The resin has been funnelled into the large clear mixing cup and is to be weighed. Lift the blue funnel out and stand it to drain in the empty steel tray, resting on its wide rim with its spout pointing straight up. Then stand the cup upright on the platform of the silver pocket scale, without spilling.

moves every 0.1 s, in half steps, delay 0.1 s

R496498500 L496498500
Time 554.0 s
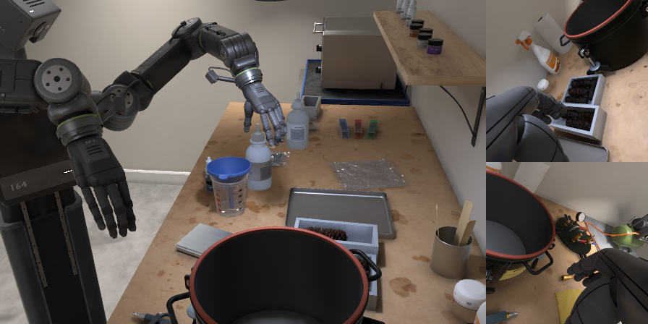C527 R449598400500600500558500419080t513490603i518589604m503590605r489590602l476588586e358552418 L506610500500600500442500581081t513510603i518411604m503410605r489410602l476412586e461572587

hold
Ri501500500r500491501l500498501
Rm501500500r500464495l502480506
Ri502500500m502500500r502446473l505455497
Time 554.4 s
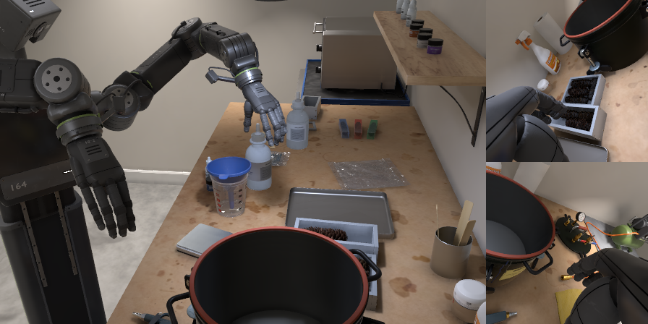C527 R448598400500600500558500419080t513490603i518589604m503590605r489588602l476587586e358552418 L506610500500600500442500581081t513510603i518411604m503410605r489410602l476412586e461572587

Rr502457456l506448473 L498498501
Rr502480463l503468461
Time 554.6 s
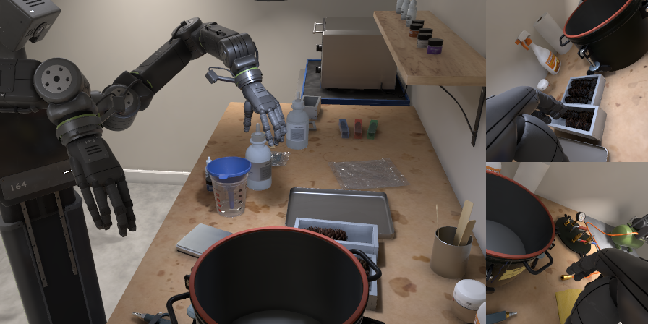C527 R448597400500600500558500419080t513490603i519589604m504590605r489553596l478566591e358552418 L506610500500600500442500581081t513510603i518411604m503410605r489410602l476412586e461572587

Rl501489471
Rl500500486
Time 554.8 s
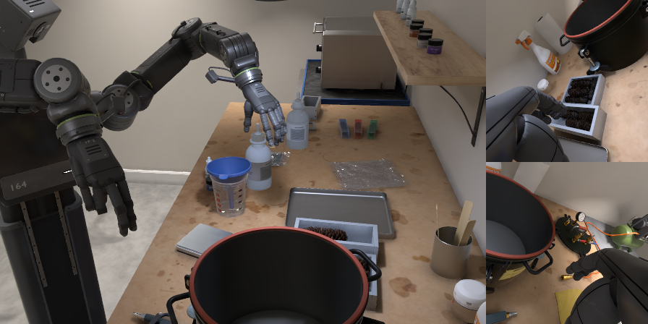C527 R448597400500600500558500419080t513490603i520589604m505590605r491533563l482532565e358552418 L506610500500600500442500581081t513510603i518411604m503410605r489410602l476412586e461572587

Rr500500496l501500495
hold
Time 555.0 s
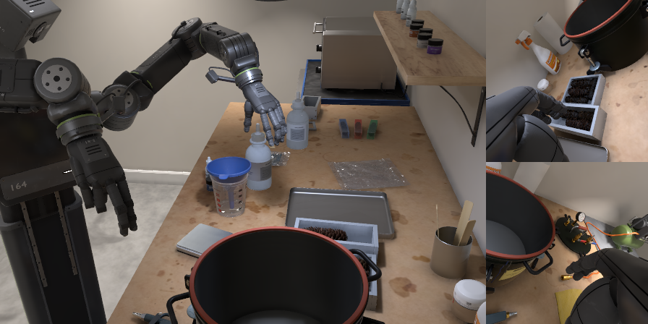C527 R448597400500600500558500419080t513489603i520589604m505590605r491533559l482532553e358552418 L506610500500600500442500581081t513510603i518411604m503410605r489410602l476412586e461572587

Rr500501497 Li501500500r500509501l500502501
Rr500500499 Lm501500500r500536496l502520506
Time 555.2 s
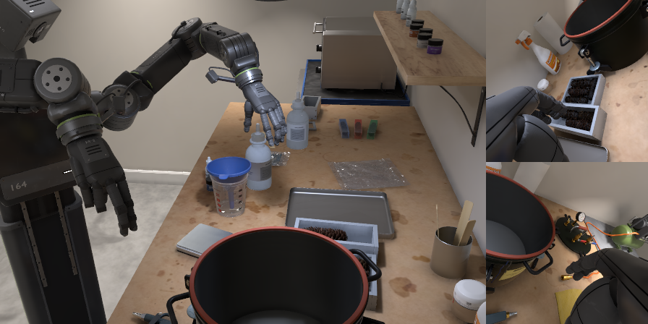C527 R448597400500600500558500419080t513489603i520589604m505590605r491533557l482532551e358552418 L506610500500600500442500581081t513510603i518411604m503410605r489410602l476412586e461572587

Rr500500499 Li502500500m502500500r502554473l505545497
Lr502544457l506552473
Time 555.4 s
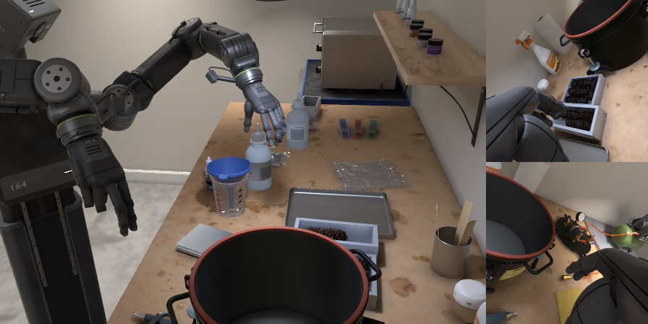C527 R448597400500600500558500419080t513489603i520589604m505590605r491534556l482532551e358552418 L506610500500600500442500581081t513510603i518411604m504410605r489423603l477418588e461572587

Lr502520462l504533460
hold
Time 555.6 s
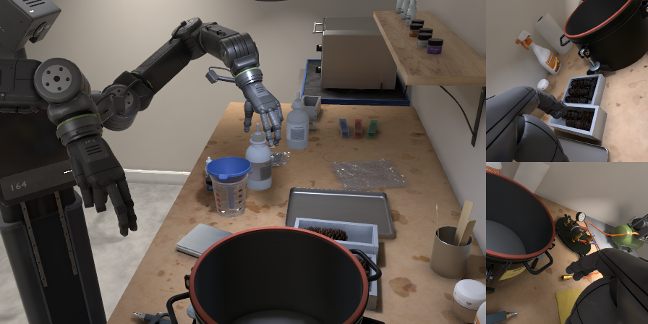C527 R448597400500600500558500419080t513489603i520589604m505590605r492534556l482532550e358552418 L506610500500600500442500581081t513510603i520411604m505410605r491464578l481457583e461572587

Ll500500488
Ri500499500 Li500501500r500500496l500499496
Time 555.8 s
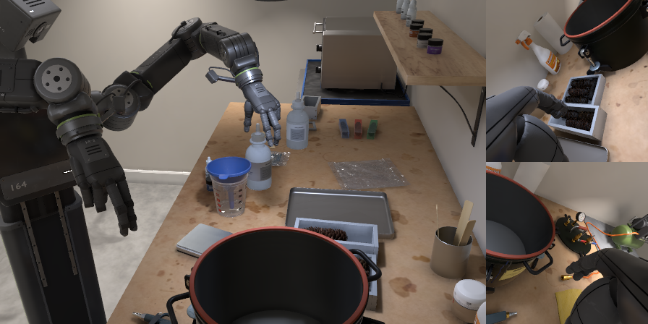C527 R448597400500600500558500419080t513489603i520589604m505590605r492533556l482532550e358552418 L506610500500600500442500581081t513511603i520411604m505410605r491467560l482468554e461572587

R499502510499496498500t500506501i500491501m500494500 L493494497t500494501i500509501m500506500
R502504522501490497500t500511501i500486501m500488500 L489484490497502499500t500489501i500514501m500512500
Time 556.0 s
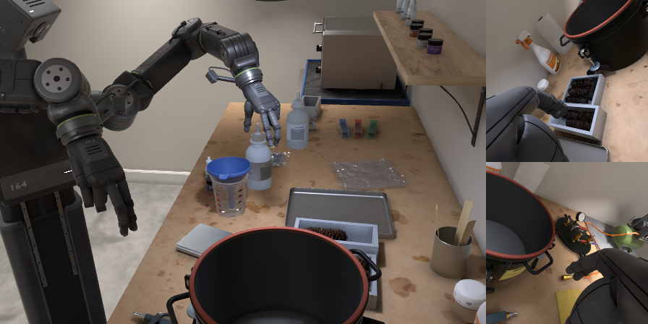C527 R448597400500600500558500419080t513489603i520589604m505590605r492533556l482532550e358552418 L506610500500600500442500581081t513511603i520411604m505410605r491467558l482468552e461572587

R508510549500480496500t500511501i500486501m500488500 L484466477495504499500t500489501i500514501m500512500
R515516580498466492500t500512500i500488500m500488500 L475446462490504499500t500488500i500512500m500512500
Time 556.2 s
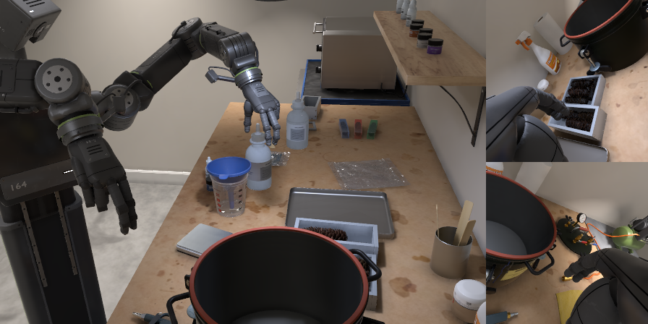C527 R449598402500600500560500420074t513495604i520580605m505584605r492533556l482532550e358551418 L505610499500600500442500581074t513505604i520420605m505416605r491467556l482467550e462572587

R523522608498454489500t500512500i500489500m500488500 L467426445488506500500t500488500i500511500m500512500
R525526627499446487500t500512500i500491500m500488500 L461414435484508500500t500488500i500509500m500512500
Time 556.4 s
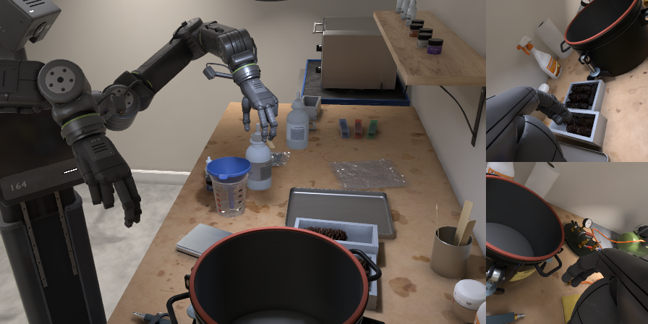C527 R450599406502600500565498424060t513502605i520572606m505576605r492533556l482532550e357551418 L504606497500600498443502582060t513498605i520428606m505424605r491467556l482467550e463572586

R527530635499442487500t500506500i500495500m500495500 L457404428484510500500t500494500i500505500m500505500e527478460
R529532641499440487500t500504500m500495500 L456400426481510500500t500496500m500505500e518462456
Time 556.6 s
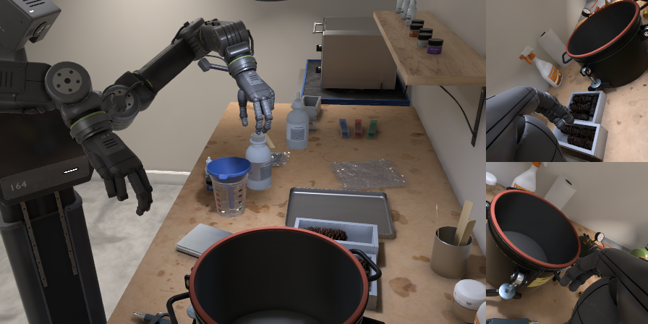C527 R452601416505600499575496434045t513510605i520566606m505568605r492533556l482532550e357551418 L502600492500600495444504583045t513491605i520434606m505432605r491467556l482467550e465572583

R530532643499438487500t500503500i500499500 L453398426481510500500t500497500i500501500e507446454
R530530643499438487500t500503500i500497500l500500499 L452398424481510500500t500497500i500503500
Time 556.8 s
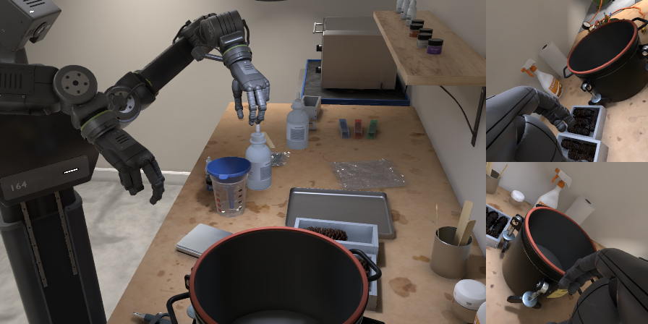C527 R455604426509600499584492447040t513512605i520564606m505566605r492533556l482532550e358552418 L499592486500600490446508584040t513488605i520436606m505434605r491467556l482467550e467569580

R530530643501438486500t501514497i499492498m500493498r500500498l500500498e541514510 L452398424479510501500t501486497i499508498m500507498r500500498l500500498
R530530643501438486500t500503500i500499500m500498500r500501500l500501500 L454398423479510501500t500497500i500501500m500502500r500500499l501500500
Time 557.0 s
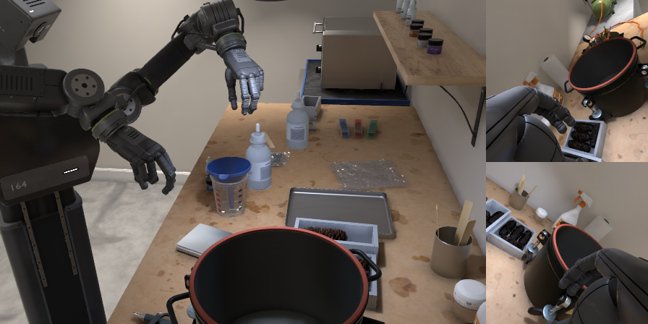C527 R458606437512599500592489462036t513514605i520563606m505564605r492533556l482532550e361553419 L495584480500599486448512585037t513486605i520437606m505436605r491467556l482467550e467564577

R530532643501438486500t500498500i500503500m500501500 L455402425482510501500t500502500i500497500m500499500
R530532643501438486500t499494501r500500501l500500501 L457408428482510501500t499506501l500500501
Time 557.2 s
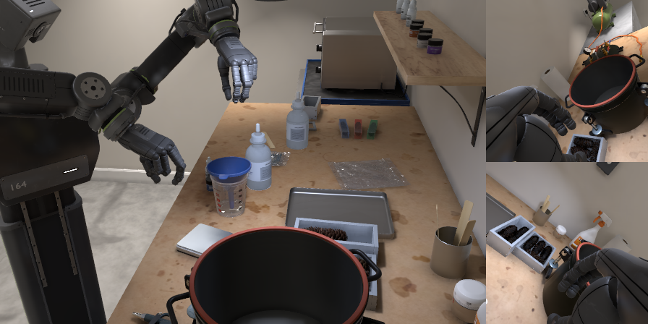C527 R461608448515599502596486477025t513521603i519558605m505560604r492534555l482533549e364554420 L492577474499598481451516585025t513479603i519442605m505440604r491467555l482467549e466559573

R531532645498438485500 L462422441484508500500
R531532645498438485500e573552517 L471440455
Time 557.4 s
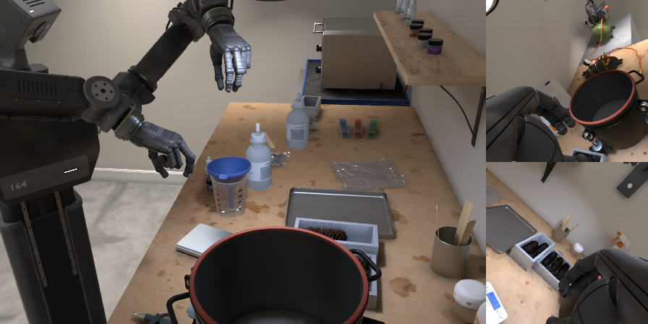C527 R463611460518598505598482493033t513517604i520563605m505563605r492534555l482533550e369556421 L489569468498597477453519586033t513483604i520437605m505438605r492467555l482467550e465555568

R531532645498438485500e581582507 L481462472
R531532645501438486500e588610503 L489478486496502500500
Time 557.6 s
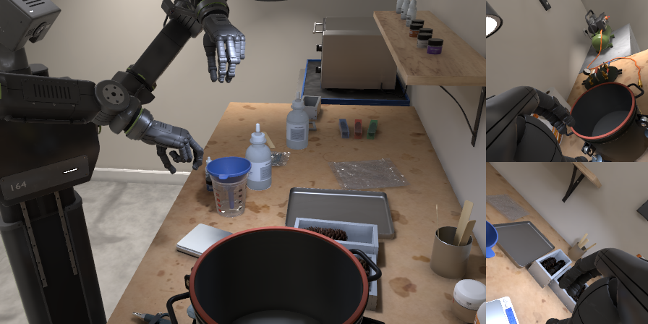C527 R466614471521598507597479510035t512516604i520563605m505563605r492534556l482533550e374558423 L486564464498597474454522586035t513484604i520437605m505437605r492467555l482467550e464552565

R531530638501440486500e587612513
R530528631501442486500e579594530
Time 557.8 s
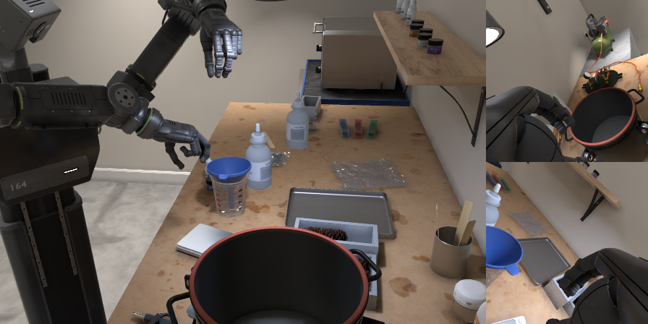C527 R469616482522597510593476526035t512516604i520563605m505563605r492534556l482533550e381566423 L485562462498596473455523586035t512484604i520437605m505437605r492467555l482467550e464550564

R526522613500450488500 L496498500
R517518587500462488500
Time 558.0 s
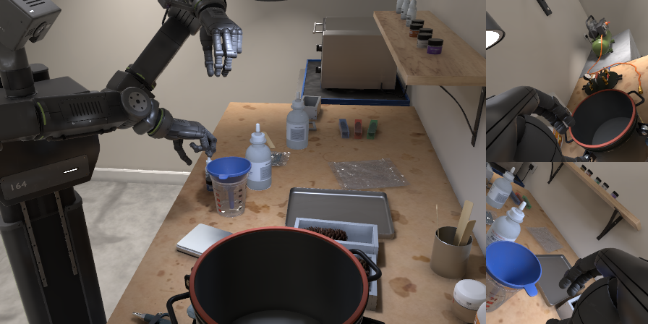C527 R472619493523596514587473541035t512516604i520563605m505563605r492534556l482533550e387574425 L485561462497596472455524586035t512484604i520437605m505437605r492467555l482467550e464550564

R512510558500476493500
R504506530501486495500
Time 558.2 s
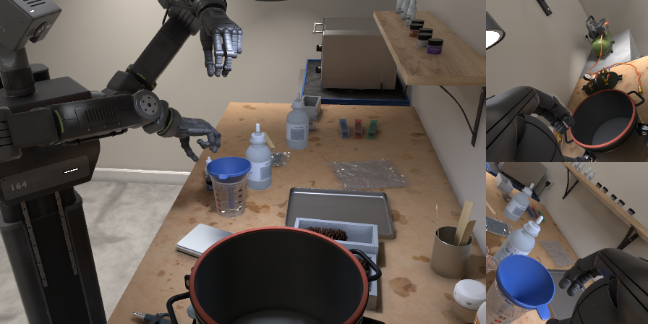C527 R474620501524596516581471551035t512516604i520563605m505563605r492534556l482533550e392578428 L485561462497596472455524586035t512484604i520437605m505437605r492467555l482467550e464550564

hold
R498500504
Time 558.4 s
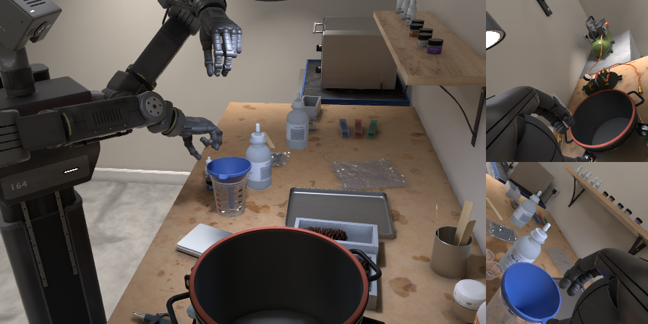C527 R474621504525595517578470555035t512516604i520563605m505563605r492534556l482533550e393579430 L485561462497596472455524586035t512484604i520437605m505437605r492467555l482467550e464550564

hold
hold
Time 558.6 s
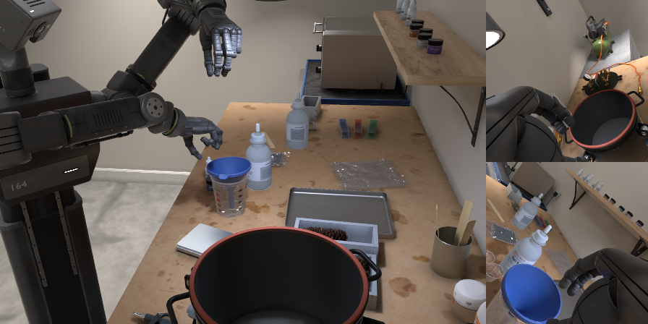C527 R474621504525595518577469556035t512516604i520563605m505563605r492534556l482533550e394580430 L485561462497596472455524586035t512484604i520437605m505437605r492467555l482467550e464550564

hold
hold
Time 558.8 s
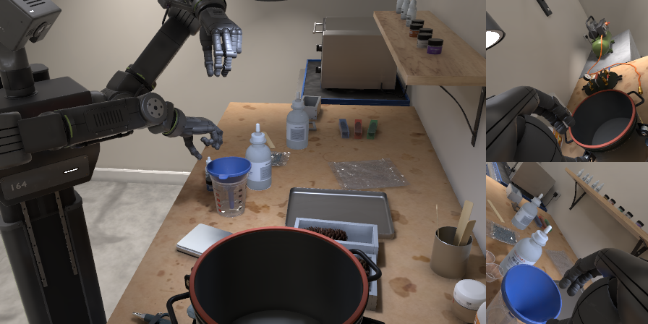C527 R475621504525595518577469556035t512516604i520563605m505563605r492534556l482533550e394580430 L485561462497596472455524586035t512484604i520437605m505437605r492467555l482467550e464550564

R494498501 L494498501
L494496501
hold
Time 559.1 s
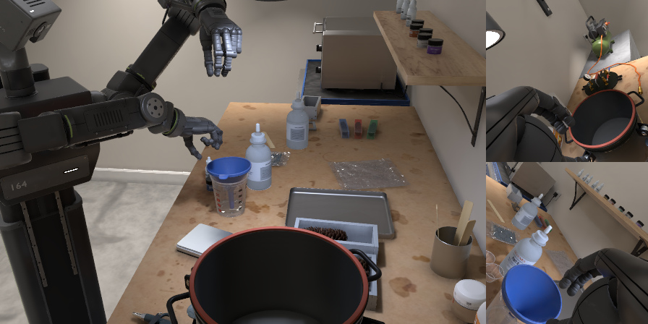C527 R474621505525595518577469556035t512516604i520563605m505563605r492534556l482533550e394580430 L485561462497596472455524586035t512484604i520437605m505437605r492467555l482467550e464550564

hold
R496498500
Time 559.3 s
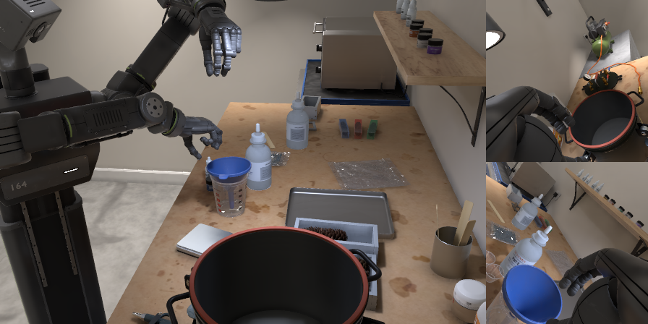C527 R474621505525595518577469556035t512516604i520563605m505563605r492534556l482533550e394580430 L485561462497596472455524586035t512484604i520437605m505437605r492467555l482467550e464550564

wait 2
R494508501501500495500t500504500i500497500m500497500e501514495
R493520504504500488500t500505500i500495500m500495500e501532486
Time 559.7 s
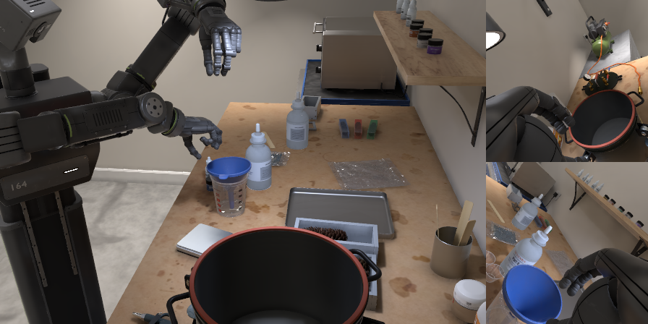C527 R474621505525595518577469556035t512516604i520563605m505563605r492534556l482533550e393580430 L485561462497596472455524586035t512484604i520437605m505437605r492467555l482467550e464550564

R488542507512500477500t500505500e499578468
R486560511517500466500t500504500i500495500m500495500e495626456
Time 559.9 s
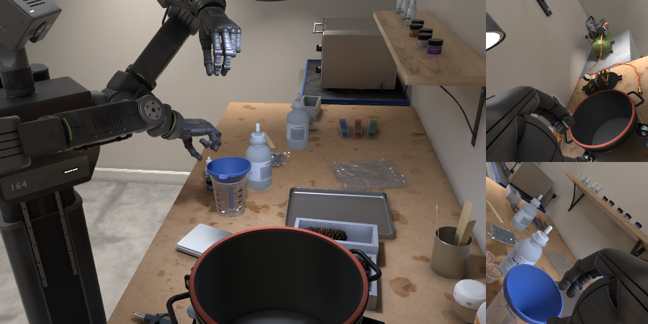C527 R474623505529594519576466555028t513519604i520560605m505560605r492534556l482533550e393581429 L485561462497596472455524586035t512484604i520437605m505437605r492467555l482467550e464550564

R485570514521498462500t500501500i501500500m500499500e493668462 Le501502497
R490572518520498463500t501511497i500494498m500495498r500500499l500500499e490686480
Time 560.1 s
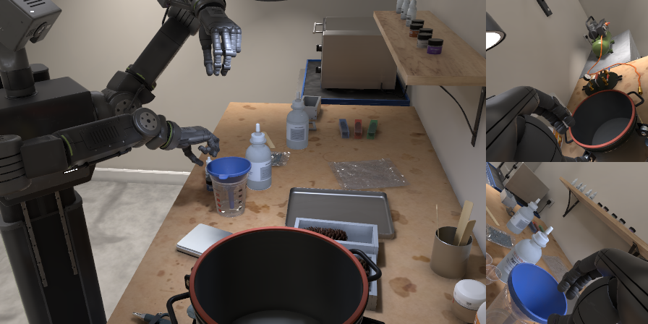C527 R473628506537590523573456553023t513521604i520558605m505557605r492534556l482533550e393589425 L485561462497596472455524586035t512484604i520437605m505437605r492467555l482467550e464550564

R498566520513498471500t500501500i500498500m500498500r500501500l501500500e488670500
R507556519508500481500t501507498i499496499m500496499r500500499e493626516
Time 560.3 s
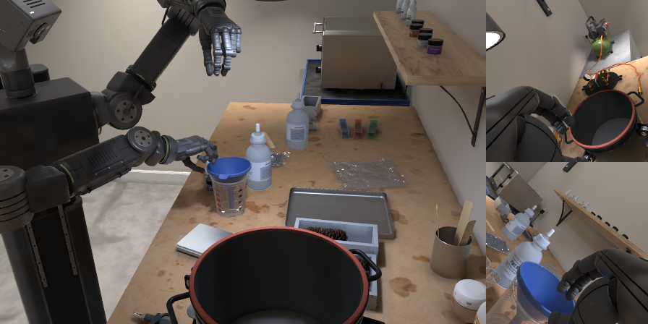C527 R473633507545584529567447551017t513526603i520555604m505555604r492534555l482533550e393603423 L485561462497596472455524586035t512484604i520437605m505437605r492467555l482467550e464550564

R510542517t502516494i499492498m500492497r500500498l500501498e499580522
R509528511t500501500i500500501m500499500r500499500l500501500e502548520
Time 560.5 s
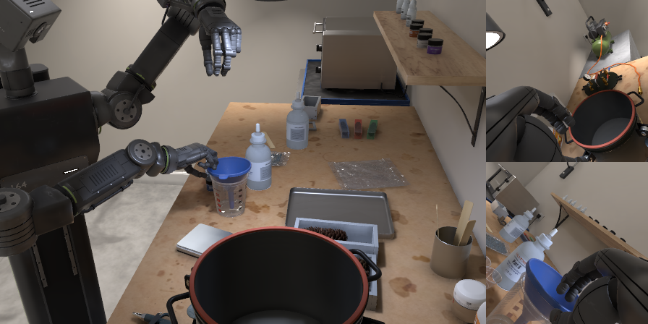C527 R474638508549582530565443550014t513527603i519554604m505554604r492534555l482533550e392615423 L485561462497596472455524586035t512484604i520437605m505437605r492467555l482467550e464550564

R506516506t500506499i500497500m500497500r500500499l500500499
R501506502502500499500t498487505i501505502m500506503r500500501l500500501
